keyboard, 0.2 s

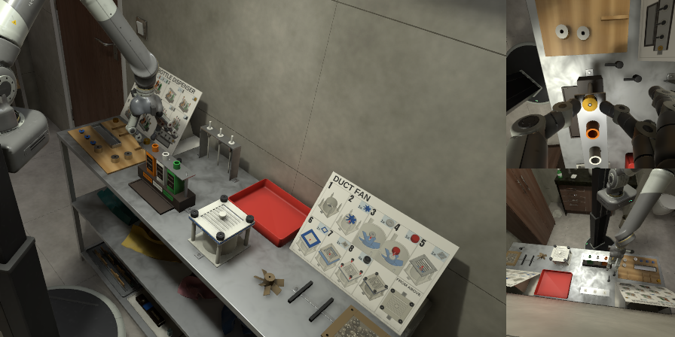R -295 802 1277, 0 100 0, 80 0 60, 28, tips 0 -27 176, 30 97 175, 0 24 178, -30 99 174. Base. Camera 978, 7 57 82, 99 -13 0

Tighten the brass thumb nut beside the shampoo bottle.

> a1 w1 q24 index 0 12 -9 middle 0 1 0 ring 0 9 -6
